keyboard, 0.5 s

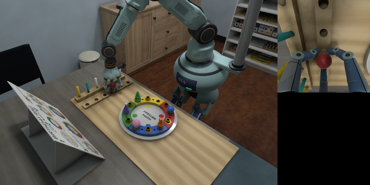R -151 706 911, 0 100 0, 23 0 -97, 26, tips 0 -20 146, 18 10 146, -19 10 146. Base. Camera 744, 0 63 78, 100 0 0

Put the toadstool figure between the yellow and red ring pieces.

> d52 r66 s24 x15 index 1 1 0
